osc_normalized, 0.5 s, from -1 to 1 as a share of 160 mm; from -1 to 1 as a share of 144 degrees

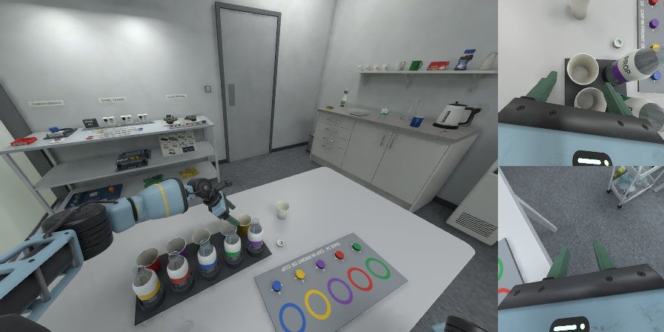R 399 -440 58, 19 -54 -82, -94 -35 1, 44. L 656 214 115, 30 -51 -81, -87 -50 0, 86. Base. Camera 172 23 646, 84 22 -49, 25 -97 0

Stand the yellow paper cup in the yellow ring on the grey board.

[0.000, 0.000, 0.000, 0.000, 0.000, 0.000, 0.19, 0.092, -0.192, -0.214, 0.000, 0.000, 0.000, -0.42, 0.000, 0.000, 0.000]
